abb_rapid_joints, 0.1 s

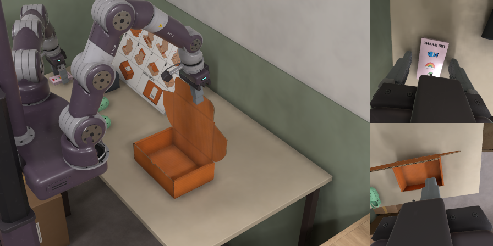R joints 2 17 -4 115 1 41 -2, 452 -199 330, 17 0 -98, -1 -100 0, 0. L joints 60 78 7 52 12 40 -70, 365 646 19, 16 0 -99, -2 -100 0, 78. Torso joints 794. Base. Camera -472 -1372 1349, 48 64 -60, 80 -60 0
T_ROB_R: MoveAbsJ [2.2,17.4,-3.6,115.3,1.0,40.8,-2.5], vmax, fine, tool0;
T_ROB_R: g_MoveTo 0.0;
T_ROB_L: MoveAbsJ [59.5,77.5,6.8,51.9,12.4,39.7,-70.1], vmax, fine, tool0;
T_ROB_L: g_MoveTo 78.0;
Set_torso [793.9];
Set_base [0.0,0.0,0.0];

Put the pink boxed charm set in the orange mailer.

T_ROB_L: MoveAbsJ [59.5,77.4,6.9,52.0,12.5,39.5,-70.1], vmax, fine, tool0;
